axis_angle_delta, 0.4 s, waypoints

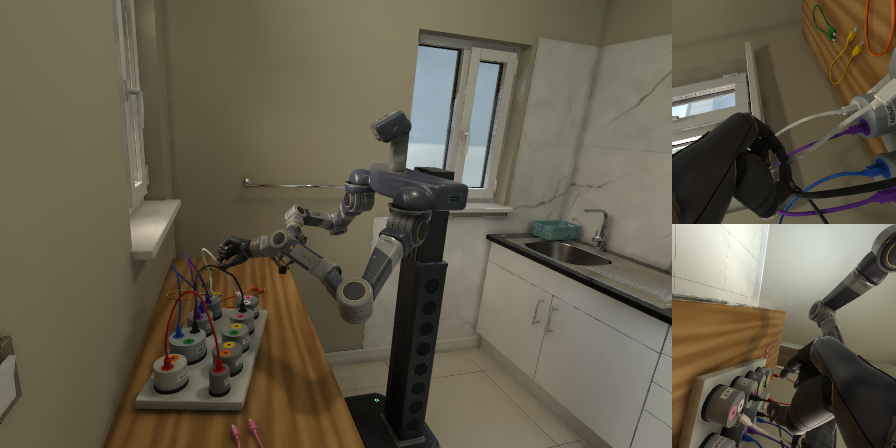R 396 -100 1012, 69 48 -55, -55 84 4, 20, tips 15 23 124, 15 72 126, 6 44 74, -10 41 66, -21 39 60. L 629 24 1053, 88 11 -47, -18 98 -11, 0, tips 18 -38 107, 19 -52 109, 7 -45 63, -10 -43 56, -22 -42 51. Base. Camera 611 1181 1504, -29 -92 -26, -96 28 6

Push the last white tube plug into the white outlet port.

right position: 5.7 5.2 2.5; rotation: 0.00 0.98 -0.21 19.9; gripper: 1.9; thumb: 0.0 0.0 0.0; index: 0.0 0.0 0.0; middle: 0.0 0.0 0.0; ring: 0.0 0.0 0.0; little: 0.0 0.0 0.0
left position: -0.9 -1.8 2.2; rotation: 0.21 0.69 -0.69 20.4; thumb: 0.4 -2.6 -2.1; index: 0.6 2.5 -2.4; middle: 0.0 0.0 0.0; ring: 0.0 0.0 0.0; little: 0.1 0.0 0.0
base: 0.0 0.0 0.0
